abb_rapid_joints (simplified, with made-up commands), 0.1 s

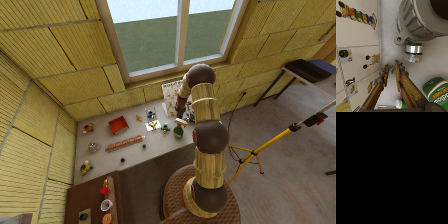R joints 18 40 20 90 6 31 -115, 612 -174 24, 1 5 -100, -100 -4 -1, 18. Torso joints 258. Base. Camera 49 160 943, 57 -23 -79, -38 -93 0
MoveAbsJ [18.1,39.8,19.9,89.5,5.6,31.1,-115.1], v10, fine, tool0;
g_MoveTo 17.7;
Set_torso [258.3];
Set_base [0.0,0.0,0.0];

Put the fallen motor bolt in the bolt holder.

MoveAbsJ [18.1,39.9,20.1,89.5,5.7,30.7,-115.3], v30, fine, tool0;
